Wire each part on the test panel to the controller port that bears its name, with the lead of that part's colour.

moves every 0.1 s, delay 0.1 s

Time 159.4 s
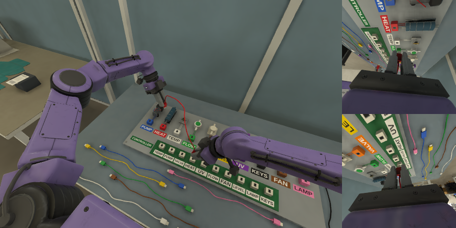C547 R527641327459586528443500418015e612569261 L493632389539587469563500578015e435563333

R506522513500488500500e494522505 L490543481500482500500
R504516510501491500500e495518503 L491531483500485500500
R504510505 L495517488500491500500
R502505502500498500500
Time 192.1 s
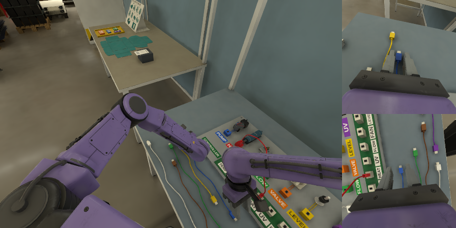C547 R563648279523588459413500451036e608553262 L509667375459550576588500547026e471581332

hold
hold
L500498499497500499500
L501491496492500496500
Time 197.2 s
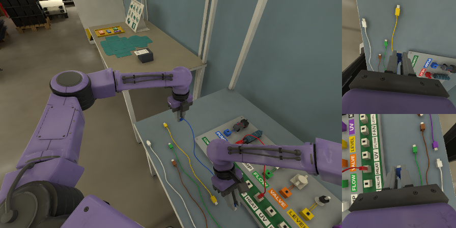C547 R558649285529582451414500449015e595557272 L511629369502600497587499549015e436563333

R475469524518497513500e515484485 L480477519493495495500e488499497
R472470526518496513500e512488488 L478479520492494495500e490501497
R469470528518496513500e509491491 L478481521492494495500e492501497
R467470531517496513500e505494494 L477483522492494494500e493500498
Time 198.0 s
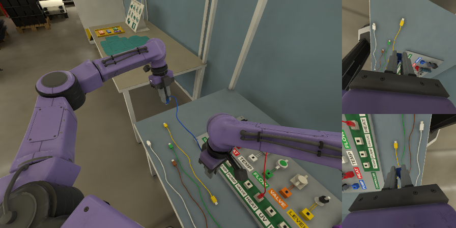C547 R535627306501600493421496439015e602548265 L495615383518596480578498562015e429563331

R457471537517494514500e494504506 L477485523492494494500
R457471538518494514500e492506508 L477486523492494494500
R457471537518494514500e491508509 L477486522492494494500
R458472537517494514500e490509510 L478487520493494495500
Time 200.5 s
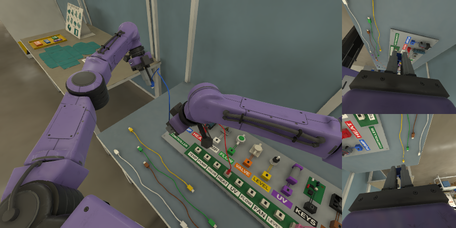C547 R503605334463587533433500426015e593553274 L479605399537587466567501574015e442564333

B500500428
B500500433
B500500441
B500500451
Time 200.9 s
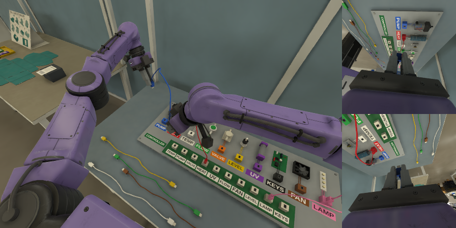C547 R503605334463587533433500426015e593553273 L478605399536587466567501574015e443564333

B500500463
R498500500 L498499500 B500500476
L497500500 B500500489
R497500500 L496500500
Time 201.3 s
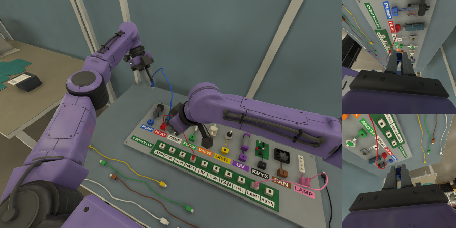C547 R502605334463587533433500426015e593553272 L478604399536587466567501574015e445564334

hold
hold
hold
hold
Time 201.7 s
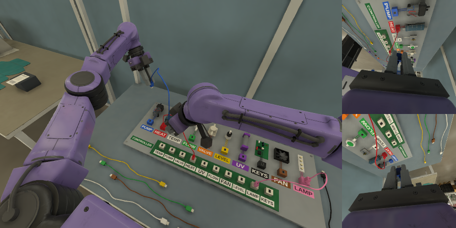C547 R502605334463587533433500426015e594553272 L478605399537587466567500574015e445564334

hold
hold
hold
hold
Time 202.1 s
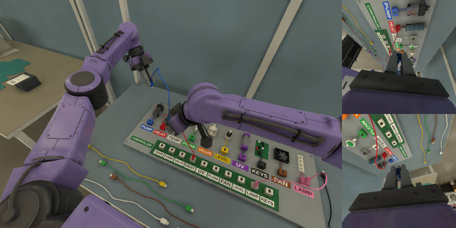C547 R502605334463587533433500426015e594553272 L478605399537587466567500574015e445564334

hold
R500503500 L500503500
R499517500 L498517501
R498534501 L497534502500499500500
R498550502500499500500e498525507 L496551503
R498560504500498500500e498534508 L495560503500498500500
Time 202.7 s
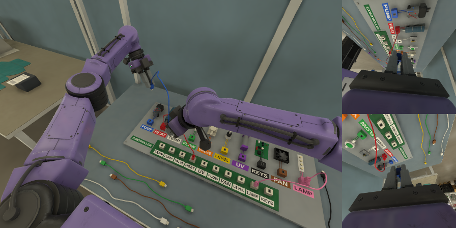C547 R502610334463587533433500426015e593555273 L477610399537587466567500574015e444566335

R500564507500496501500e497540508 L493564499500495500500
R502563511500492501500e497542506 L491563494501491500500
R506557515501486500500e495545504 L489558487501486500500
R508551519501482500500e493545502 L488551481501482499500
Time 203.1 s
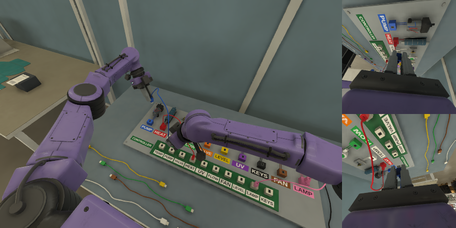C547 R501633337461587531437499422015e592569275 L475633398538587468563501578015e438575334

R510540520501483500500e492539501 L489540480501482499500
R509530517500486500500 L491530482500484500500
R506517510500491500500 L495516488500490500500
hold
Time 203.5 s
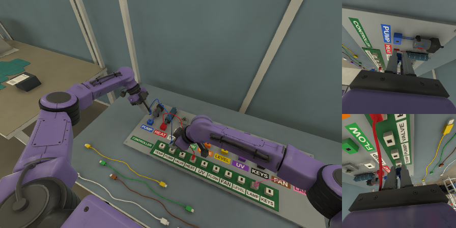C547 R505648343456587522454500411015e590582276 L472648392544587478546500589015e420578328

R501501501
hold
hold
hold
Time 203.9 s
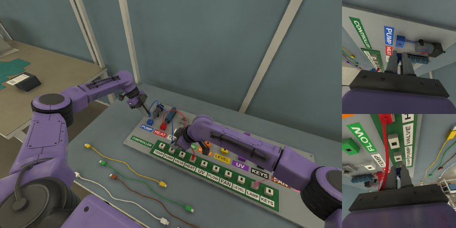C547 R505650345455587521458500409015e588584276 L471650391545587479542500591015e417578327

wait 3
R500507500 L500507500
R499514500 L500513500
R499517500 L500516500
R499515500 L500514501
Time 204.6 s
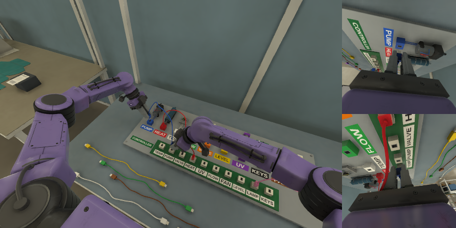C547 R505653345455587521458500409015e588585276 L471653391545587479542500591015e418578327

R500512499 L500512500
R501510499 L499510500
R501510500 L500510500
R500510500 L500509500
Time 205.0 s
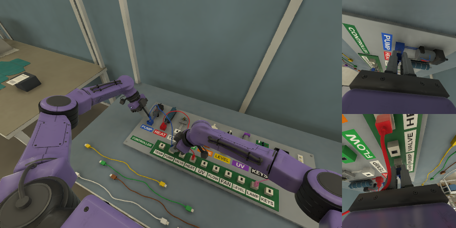C547 R505657345455587521458500409015e587587276 L471657391546587479542500591015e420580328

R500509500 L500509500
L500509500
hold
hold
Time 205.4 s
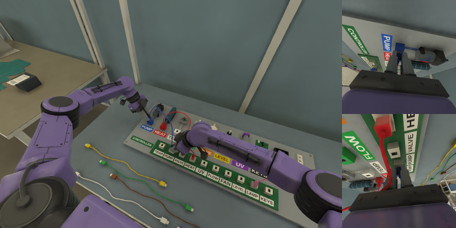C547 R505658345454586522458500409015e587588277 L471658392546586480542499591015e420581329

hold
R500510501 L500510500
R500513501e496509499 L500513500
R500515501 L500516500
R500516501 L500517500
R500516501
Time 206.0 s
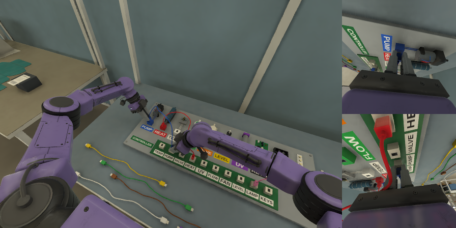C547 R505659346454586523458501409015e587590277 L471658393547586480541498591015e421582330

hold
hold
R500511500 L500511501
R500505500 L500505501
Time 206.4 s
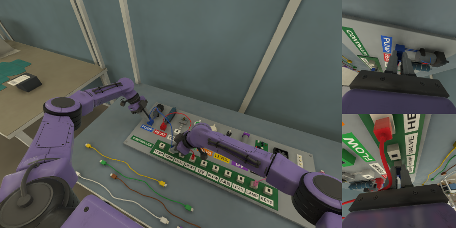C547 R505660346453586522458500409015e586591277 L471659392547586480542499591015e421582330

R500499500 L500499501
R500497500 L500497501
hold
hold
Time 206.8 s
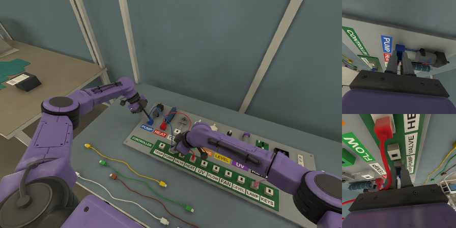C547 R505659344455587521458500409015e587589275 L471659391546586479542500591015e420581328

hold
hold
hold
hold
R500498500501500501513 L500498501500500500513
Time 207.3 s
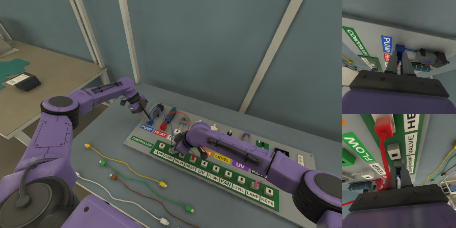C547 R505660344455587520458500409015e586589275 L471659390545587479542500591015e420581328

R501497500 L499497501
R507485497 L494488502
R514471493e520485495 L489476505e492494497
R518454491e526477493 L485462507
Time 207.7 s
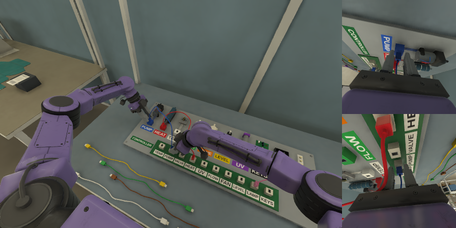C547 R505658344455587521458500409028e587588275 L470658391545587479542500591028e421581328

R517445491500500499500e524470493 L485452507
R513439493498500497500e513463498 L487447505501500501500
R508437496497499494500e502459501 L492445504502500503500e492489497
R503436498495499490500e489455505 L495445502503500506500e491478496
